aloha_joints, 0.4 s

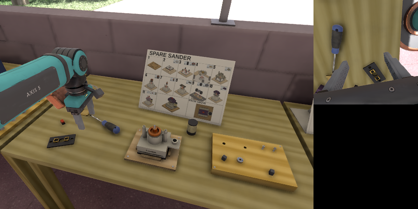R joints -17 -13 111 -1 83 -89, 499 128 980, 0 -1 -100, -96 -27 0, 76. Camera 138 -315 1434, 73 32 -60, 41 -91 1
[-0.289, -0.234, 1.931, -0.012, 1.448, -1.559, 0.69]

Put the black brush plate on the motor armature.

[-0.553, -0.200, 2.051, -0.005, 1.290, -1.601, 0.69]
